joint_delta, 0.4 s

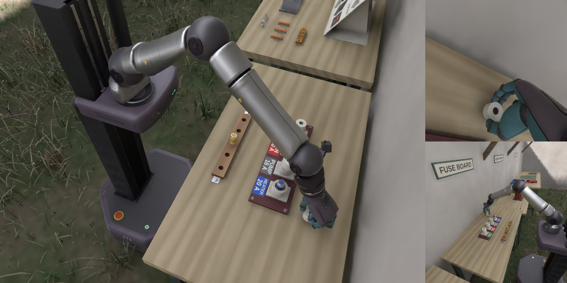R joints 9 55 -12 64 17 37 -11, 702 -165 34, -20 5 -98, 95 -25 -21, 31, tips 15 24 124, 24 70 125, 6 71 125, -10 40 65, -21 39 59. Torso joints 655. Base. Camera 583 -614 848, -22 57 -79, 93 37 0

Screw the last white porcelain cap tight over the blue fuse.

R532465544501497531413484t501515496i499492499m500492498r500500496l501501496 B500500500
